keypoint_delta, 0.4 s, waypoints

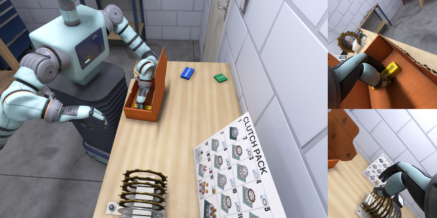R -213 477 331, 37 93 2, 93 -37 4, 26, tips 13 20 104, 18 59 105, 4 59 105. L -122 725 609, 0 100 0, 18 0 98, 19, tips 12 -21 105, 18 -52 106, 3 -53 105. Base. Camera 745, -1 77 64, 100 1 0

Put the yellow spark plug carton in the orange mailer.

R501500499502498501494502502t500500500i500500500m499500500 L499500500503500508499500490t500505500i500494500m500494500 B500500500
